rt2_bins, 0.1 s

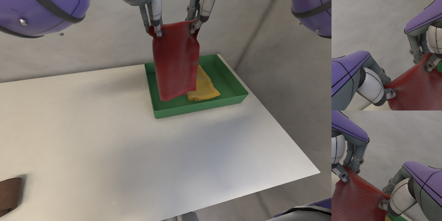R 531 -166 342, 27 19 -94, 94 17 31, 3, tips 17 32 124, 22 51 126, 4 48 126, -13 47 122. L 530 -70 343, 28 -19 -94, -94 16 -31, 0, tips 18 -32 123, 22 -50 125, 5 -44 124, -13 -47 122. Base. Head -12 56. Camera 161 -15 486, 55 -12 -83, -21 -98 0

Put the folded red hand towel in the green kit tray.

0 128 129 122 128 128 128 255 128 128 128 128 128 128 128 128 128 128 128 128 128 129 122 128 128 128 255 128 128 128 128 128 128 128 128 128 128 128 128 128 128 128 128 128
